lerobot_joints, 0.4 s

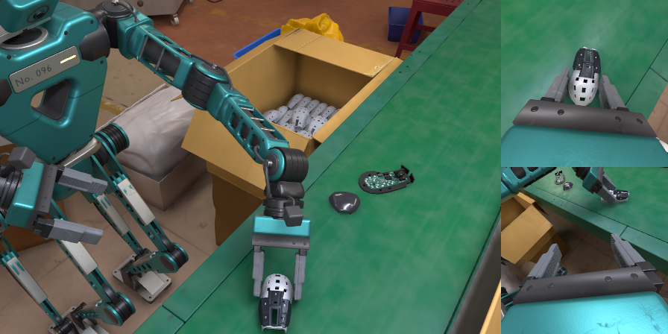R joints 26 48 -5 138 -107 77 10, 411 -157 890, 57 62 -54, 71 -70 -6, 94. L joints 79 -2 -62 26 -93 57 -41, 694 -38 773, 35 -59 -73, -86 -51 0, 56. Torso joints 7. Camera 918 -415 1434, -45 60 -66, 80 59 0
{"right_j1.pos": 25.8, "right_j2.pos": 48.3, "right_j3.pos": -5.1, "right_j4.pos": 138.0, "right_j5.pos": -107.0, "right_j6.pos": 77.1, "right_j7.pos": 10.2, "right_grip.pos": 100, "left_j1.pos": 78.9, "left_j2.pos": -2.3, "left_j3.pos": -62.4, "left_j4.pos": 26.5, "left_j5.pos": -93.1, "left_j6.pos": 57.2, "left_j7.pos": -41.2, "left_grip.pos": 60, "t1.pos": 7.5}

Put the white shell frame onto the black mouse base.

{"right_j1.pos": 25.8, "right_j2.pos": 48.3, "right_j3.pos": -5.1, "right_j4.pos": 138.0, "right_j5.pos": -107.0, "right_j6.pos": 77.1, "right_j7.pos": 10.2, "right_grip.pos": 100, "left_j1.pos": 79.2, "left_j2.pos": -1.1, "left_j3.pos": -63.2, "left_j4.pos": 29.5, "left_j5.pos": -93.9, "left_j6.pos": 57.3, "left_j7.pos": -37.7, "left_grip.pos": 48, "t1.pos": 7.5}
